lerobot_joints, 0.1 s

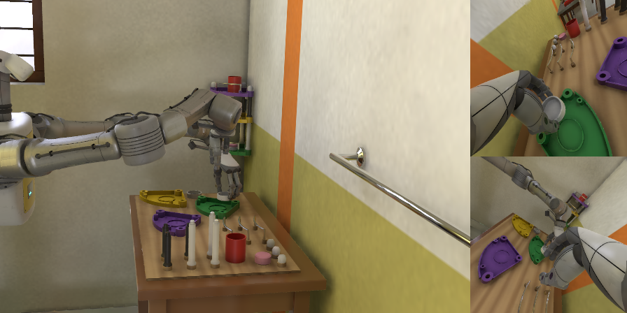R joints 94 51 -69 90 123 -56 -28, 675 -24 243, 2 17 -99, 12 98 17, 36, tips 14 25 134, 25 77 135, 7 76 135, -11 44 71. L joints 70 53 -57 86 94 -61 -18, 752 198 83, 1 0 -100, -50 86 -1, 53, tips 13 -16 134, 26 -85 135, 7 -85 136, -11 -44 66. Torso joints 556. Base. Camera 365 -1765 663, 20 95 -22, 98 -20 3
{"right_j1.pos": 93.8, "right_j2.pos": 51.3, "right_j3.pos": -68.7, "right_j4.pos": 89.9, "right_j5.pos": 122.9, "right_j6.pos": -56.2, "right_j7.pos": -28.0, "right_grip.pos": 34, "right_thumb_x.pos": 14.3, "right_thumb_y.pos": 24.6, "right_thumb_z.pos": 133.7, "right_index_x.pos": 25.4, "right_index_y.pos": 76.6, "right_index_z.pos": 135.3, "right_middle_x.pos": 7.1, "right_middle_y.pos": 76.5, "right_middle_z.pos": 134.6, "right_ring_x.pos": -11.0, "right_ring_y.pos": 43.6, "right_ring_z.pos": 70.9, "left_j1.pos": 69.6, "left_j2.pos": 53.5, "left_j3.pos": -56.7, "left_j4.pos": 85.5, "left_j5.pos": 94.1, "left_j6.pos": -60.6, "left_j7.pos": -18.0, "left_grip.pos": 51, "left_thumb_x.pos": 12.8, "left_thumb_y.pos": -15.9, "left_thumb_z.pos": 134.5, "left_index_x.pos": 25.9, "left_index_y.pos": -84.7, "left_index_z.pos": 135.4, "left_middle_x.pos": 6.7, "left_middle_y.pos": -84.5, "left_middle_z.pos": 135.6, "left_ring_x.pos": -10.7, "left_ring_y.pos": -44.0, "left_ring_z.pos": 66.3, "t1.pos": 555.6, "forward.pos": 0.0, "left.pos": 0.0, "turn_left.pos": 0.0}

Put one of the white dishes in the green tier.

{"right_j1.pos": 93.9, "right_j2.pos": 51.2, "right_j3.pos": -68.7, "right_j4.pos": 89.7, "right_j5.pos": 123.0, "right_j6.pos": -56.3, "right_j7.pos": -28.1, "right_grip.pos": 34, "right_thumb_x.pos": 14.7, "right_thumb_y.pos": 24.7, "right_thumb_z.pos": 133.8, "right_index_x.pos": 25.8, "right_index_y.pos": 77.2, "right_index_z.pos": 135.3, "right_middle_x.pos": 7.2, "right_middle_y.pos": 76.5, "right_middle_z.pos": 134.6, "right_ring_x.pos": -11.0, "right_ring_y.pos": 43.6, "right_ring_z.pos": 71.0, "left_j1.pos": 65.9, "left_j2.pos": 57.9, "left_j3.pos": -56.1, "left_j4.pos": 88.9, "left_j5.pos": 96.0, "left_j6.pos": -59.5, "left_j7.pos": -20.3, "left_grip.pos": 37, "left_thumb_x.pos": 12.8, "left_thumb_y.pos": -21.3, "left_thumb_z.pos": 134.3, "left_index_x.pos": 25.6, "left_index_y.pos": -82.5, "left_index_z.pos": 135.2, "left_middle_x.pos": 6.7, "left_middle_y.pos": -83.2, "left_middle_z.pos": 135.3, "left_ring_x.pos": -10.7, "left_ring_y.pos": -44.9, "left_ring_z.pos": 65.7, "t1.pos": 554.8, "forward.pos": 0.0, "left.pos": 0.0, "turn_left.pos": 0.0}
